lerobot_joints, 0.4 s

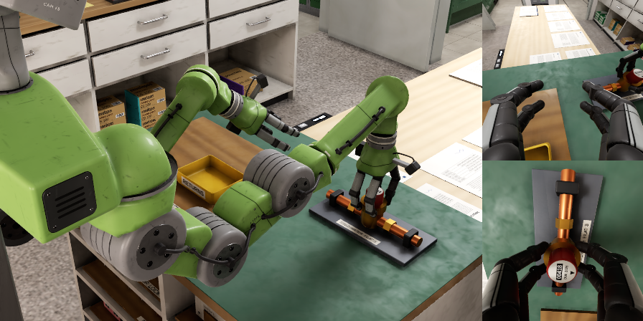R joints 2 52 42 15 127 139 -58, 682 -213 926, 0 0 -100, -100 -6 0, 38, tips 19 -28 145, 18 26 145, -18 25 145, -18 -26 146. L joints -16 -4 71 70 32 -102 122, 651 28 1019, 75 -23 -62, -29 -96 0, 60, tips 18 38 147, 18 -38 147, -18 -38 147, -18 38 147. Torso joints 589. Base. Camera -313 -815 1727, 60 61 -52, 71 -71 -1
{"right_j1.pos": 1.5, "right_j2.pos": 51.7, "right_j3.pos": 42.0, "right_j4.pos": 14.7, "right_j5.pos": 127.0, "right_j6.pos": 138.9, "right_j7.pos": -58.0, "right_grip.pos": 30, "right_thumb_x.pos": 18.8, "right_thumb_y.pos": -27.7, "right_thumb_z.pos": 145.0, "right_index_x.pos": 18.4, "right_index_y.pos": 26.4, "right_index_z.pos": 145.5, "right_middle_x.pos": -18.4, "right_middle_y.pos": 24.7, "right_middle_z.pos": 145.5, "right_ring_x.pos": -18.4, "right_ring_y.pos": -26.1, "right_ring_z.pos": 145.7, "left_j1.pos": -16.4, "left_j2.pos": -3.6, "left_j3.pos": 71.1, "left_j4.pos": 69.6, "left_j5.pos": 32.4, "left_j6.pos": -102.4, "left_j7.pos": 121.6, "left_grip.pos": 47, "left_thumb_x.pos": 18.4, "left_thumb_y.pos": 37.8, "left_thumb_z.pos": 146.9, "left_index_x.pos": 18.4, "left_index_y.pos": -37.8, "left_index_z.pos": 146.7, "left_middle_x.pos": -18.4, "left_middle_y.pos": -37.8, "left_middle_z.pos": 146.7, "left_ring_x.pos": -18.4, "left_ring_y.pos": 37.8, "left_ring_z.pos": 146.7, "t1.pos": 589.3, "forward.pos": 0.0, "left.pos": 0.0, "turn_left.pos": 0.0}

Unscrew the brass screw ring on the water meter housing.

{"right_j1.pos": 1.5, "right_j2.pos": 52.1, "right_j3.pos": 42.6, "right_j4.pos": 14.0, "right_j5.pos": 126.5, "right_j6.pos": 139.3, "right_j7.pos": -114.2, "right_grip.pos": 18, "right_thumb_x.pos": 18.0, "right_thumb_y.pos": -4.2, "right_thumb_z.pos": 136.7, "right_index_x.pos": 18.9, "right_index_y.pos": -13.9, "right_index_z.pos": 125.9, "right_middle_x.pos": -17.4, "right_middle_y.pos": -12.7, "right_middle_z.pos": 127.0, "right_ring_x.pos": -17.9, "right_ring_y.pos": 14.7, "right_ring_z.pos": 125.1, "left_j1.pos": -16.3, "left_j2.pos": -3.8, "left_j3.pos": 71.2, "left_j4.pos": 69.8, "left_j5.pos": 32.4, "left_j6.pos": -102.4, "left_j7.pos": 121.6, "left_grip.pos": 48, "left_thumb_x.pos": 18.4, "left_thumb_y.pos": 38.0, "left_thumb_z.pos": 146.9, "left_index_x.pos": 18.4, "left_index_y.pos": -38.1, "left_index_z.pos": 146.7, "left_middle_x.pos": -18.4, "left_middle_y.pos": -38.1, "left_middle_z.pos": 146.7, "left_ring_x.pos": -18.4, "left_ring_y.pos": 38.1, "left_ring_z.pos": 146.7, "t1.pos": 589.4, "forward.pos": 0.0, "left.pos": 0.0, "turn_left.pos": 0.0}
